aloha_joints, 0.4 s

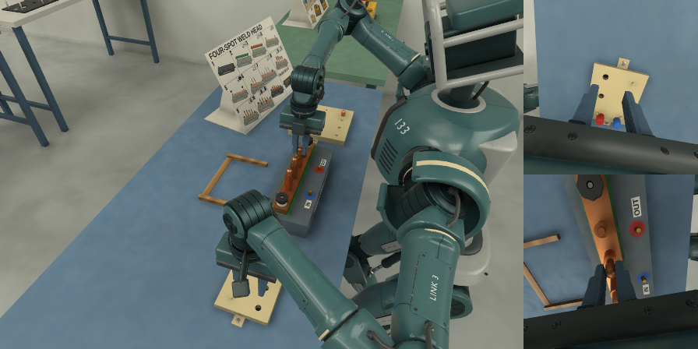R joints 117 20 -105 113 -67 77 -4, 352 -25 135, 0 0 -100, -100 0 0, 15. L joints 113 90 -102 122 -84 100 -58, 329 402 121, 0 1 -100, 100 1 0, 35. Torso joints 348. Base. Camera 184 723 736, 26 -69 -68, -94 -35 -1
[1.972, 1.573, -1.773, 2.123, -1.474, 1.749, -1.008, 0.32, 2.047, 0.350, -1.824, 1.965, -1.177, 1.338, -0.062, 0.13, 0.348, 0.000, 0.000, 0.000]

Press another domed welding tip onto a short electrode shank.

[1.972, 1.572, -1.773, 2.121, -1.474, 1.748, -1.008, 0.32, 2.019, 0.344, -1.849, 1.973, -1.215, 1.310, -0.051, 0.00, 0.348, 0.000, 0.000, 0.000]
